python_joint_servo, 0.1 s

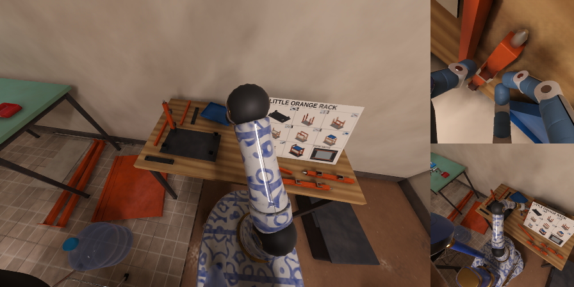R joints -27 40 -17 107 -76 16 -1, 647 34 795, 58 -28 -76, 12 96 -26, 22, tips 0 -40 147, 7 4 147, -8 4 147. Torso joints 430. Base. Camera 13 156 1445, 58 4 -81, 7 -100 0
arm.servo_j([-0.466, 0.694, -0.297, 1.859, -1.324, 0.272, -0.011])
arm.gripper.move(0.022)
arm.move_thumb(0.000, -0.040, 0.147)
arm.move_index(0.007, 0.004, 0.147)
arm.move_middle(-0.008, 0.004, 0.147)
torso.move(0.430)
base.move(0.000, 0.000, 0.000)

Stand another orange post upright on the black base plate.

arm.servo_j([-0.466, 0.739, -0.324, 1.832, -1.358, 0.240, 0.031])
arm.move_middle(-0.007, 0.004, 0.147)
